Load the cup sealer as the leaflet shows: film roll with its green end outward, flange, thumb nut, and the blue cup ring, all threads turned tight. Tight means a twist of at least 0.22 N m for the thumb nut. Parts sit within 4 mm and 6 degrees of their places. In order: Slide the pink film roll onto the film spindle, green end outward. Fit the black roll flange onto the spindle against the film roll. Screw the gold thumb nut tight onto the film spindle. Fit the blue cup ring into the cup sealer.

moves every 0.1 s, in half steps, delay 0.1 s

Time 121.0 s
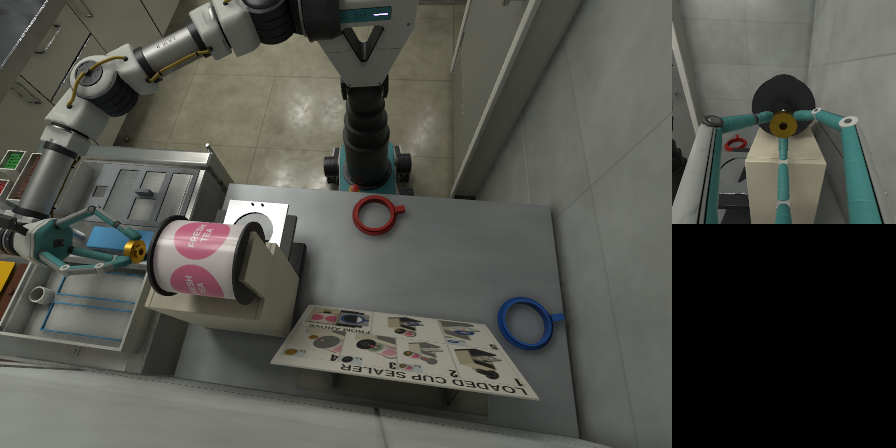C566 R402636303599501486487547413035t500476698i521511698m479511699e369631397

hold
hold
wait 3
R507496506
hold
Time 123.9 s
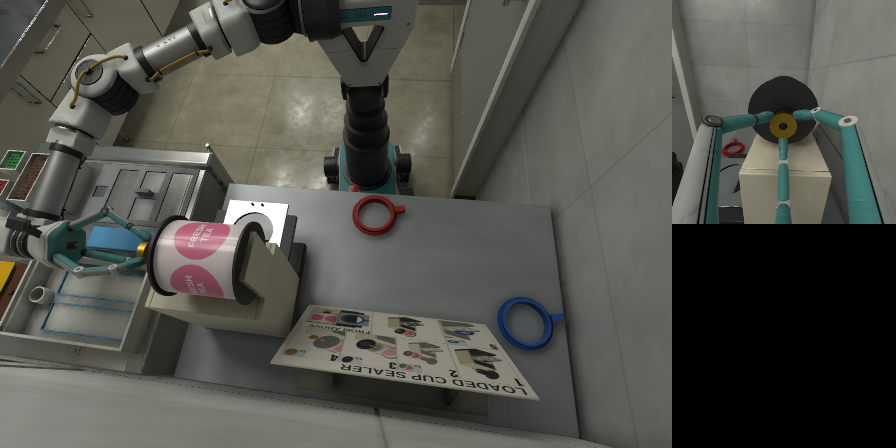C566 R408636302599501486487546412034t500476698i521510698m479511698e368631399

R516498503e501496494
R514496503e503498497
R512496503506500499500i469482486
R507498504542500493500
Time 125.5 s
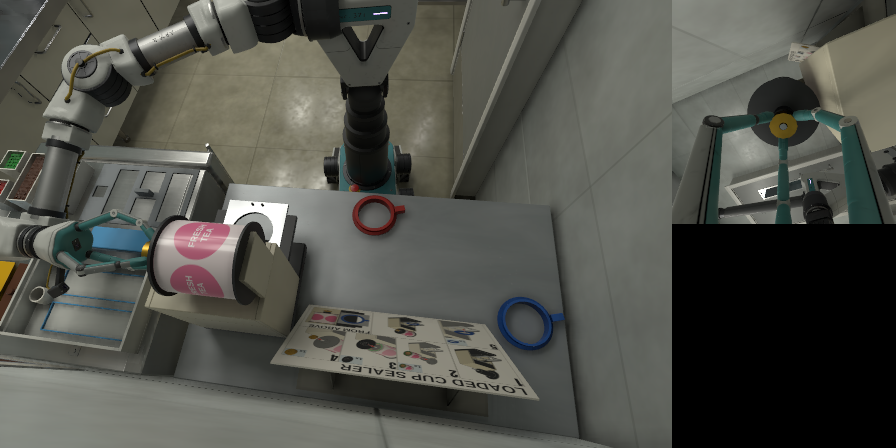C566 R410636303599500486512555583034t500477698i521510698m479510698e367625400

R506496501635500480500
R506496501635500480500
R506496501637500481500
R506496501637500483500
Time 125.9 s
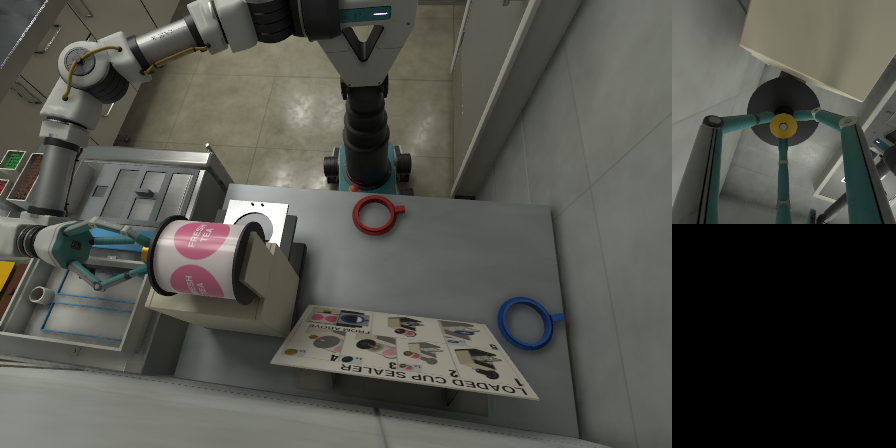C566 R410636303599500486513469594034t500477698i521510698m479511698e367623400

R506496501637500483500
R506496501635500482500
R506498501635500480500
R506498501635500480500
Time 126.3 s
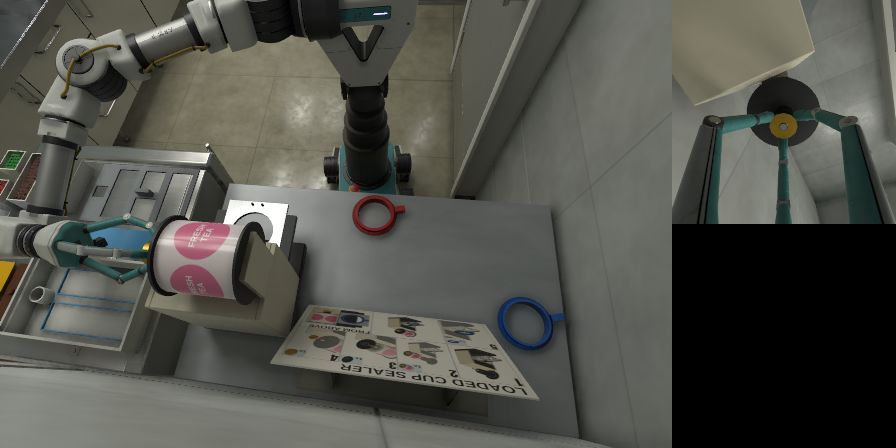C566 R410636303599500486507415552034t500477698i521510698m479511698e367622400

R506498501635500480500e504506491
R506498501637500483500i467484486
R506498501637500483500
R506498501637500481500e503508486
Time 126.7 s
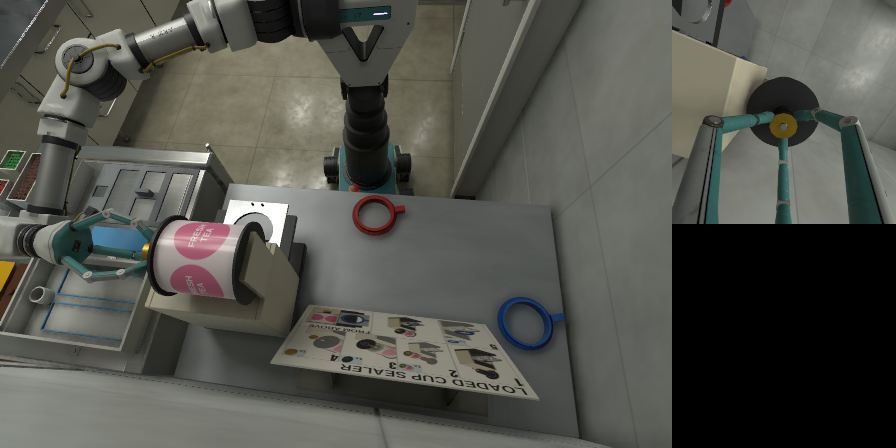C566 R410636303599500486497403476034t500477698i520511698m479511698e367621400

R506500501635500480500
R506500501635500480500e503514486
R506500501635500480500
R506500501635500480500
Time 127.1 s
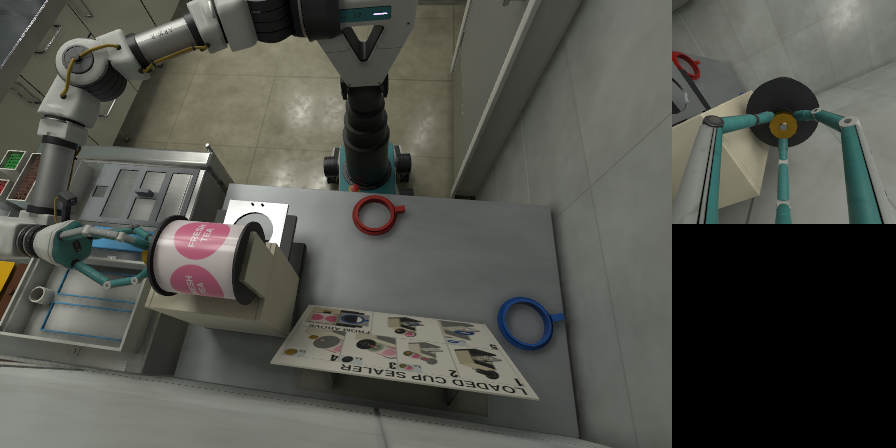C566 R410636302599500486487458410034t500477698i520511698m479510698e367622400

R506500501629500483500
R505500503593500488500
hold
R505500503519500498500
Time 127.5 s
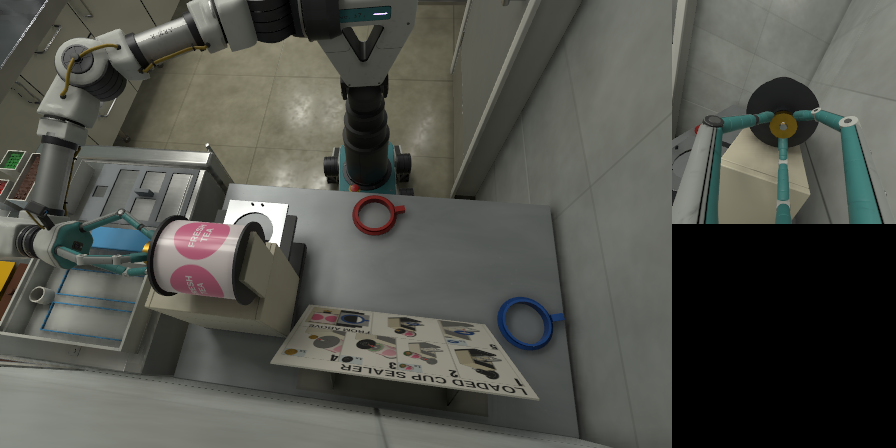C566 R410636302599500486486516402034t500477698i520511698m479510698e368621399

hold
hold
Rm531480486
R505500503496500501500t500512497i483492495m516490495
R505500503494500501500t500499500i500500501m500500501
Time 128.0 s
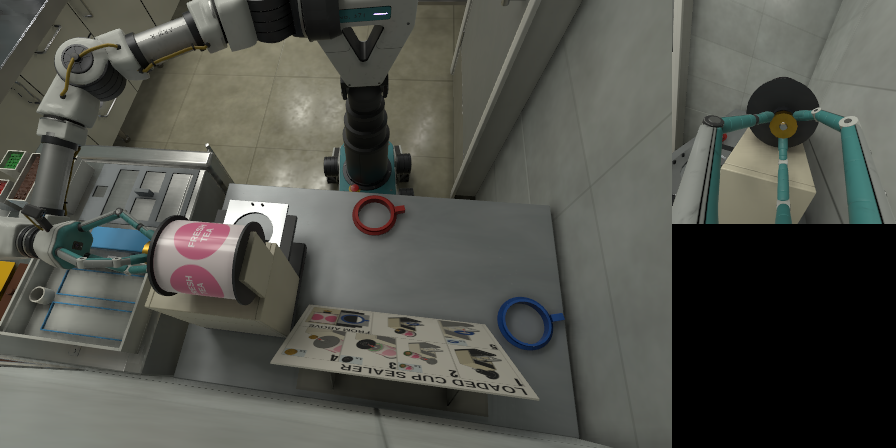C566 R410636302599500486486519403034t500477698i520511698m479510698e368621399

R505500503466500505500i501500500m499500500
R505500503426500510500t500499500i501500500m499501500
R505498503388500516500t500499500i501500499m499501499e503512488
R502498502367500520500t500498500i502501500m498501500
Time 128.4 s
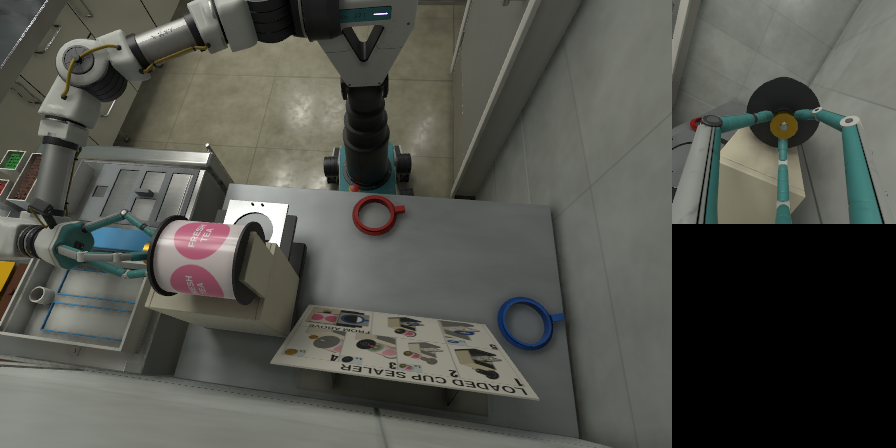C566 R411636302599500486486485402039t500474698i523512699m477512699e367622400

R502496502360500521500t500497500i502501500m498501500
R501498504358500520500t500499500
R501498504358500520500e503516495
R502498502358500520500t500499500i501501500m498502500
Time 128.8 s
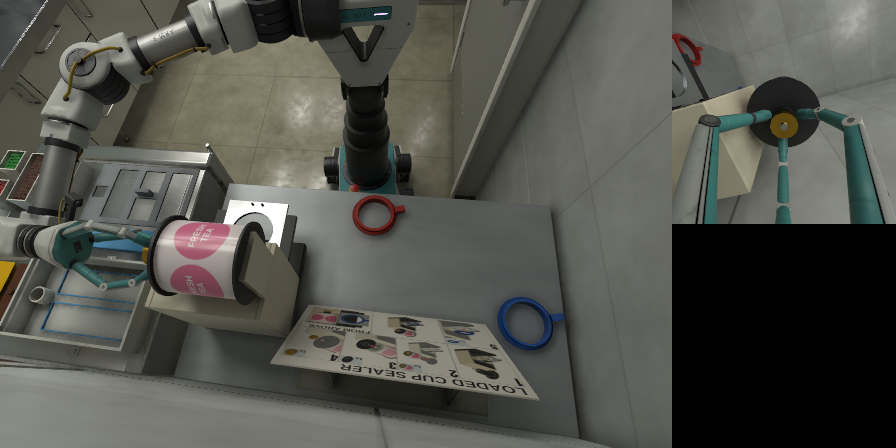C566 R410636302599500486492417445043t500472698i525513699m475512699e367625400

R503496503358500520500t500498501i502502501m498503501
R503496503358500520500t500497501
R502498502358500520500
R502498502358500520500i501501500e504514491
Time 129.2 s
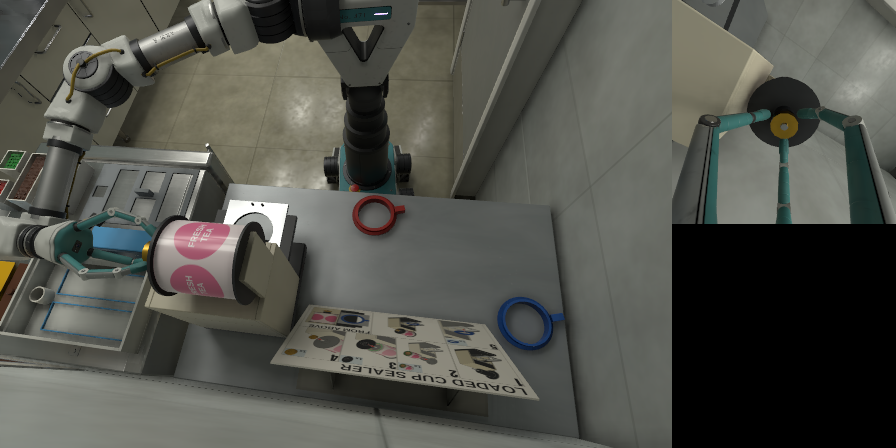C566 R410636302599500486502401514048t500469699i526515700m473515699e367626400

R502496502358500520500
R503496503358500520500
R503496505358500520500
R503498505358500520500
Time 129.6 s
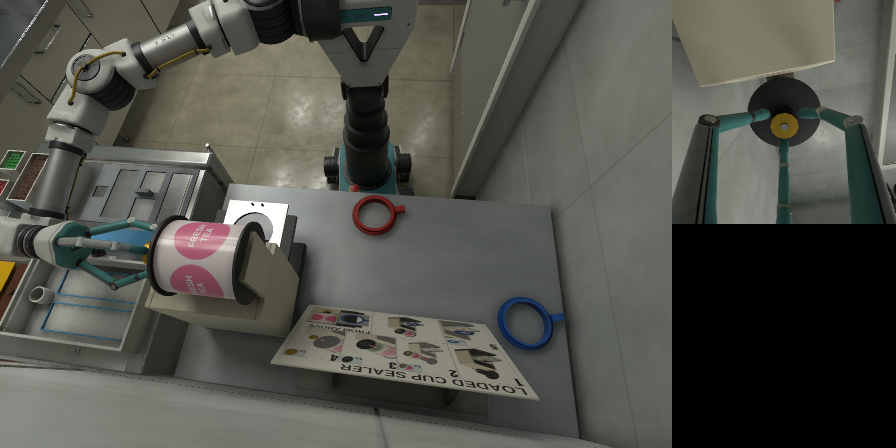C566 R410636302599500486512452587050t500469699i527515700m473515700e367629400

R502498502358500520500e506514491
R502496502358500520500
R503496503358500520500
R503498503358500520500
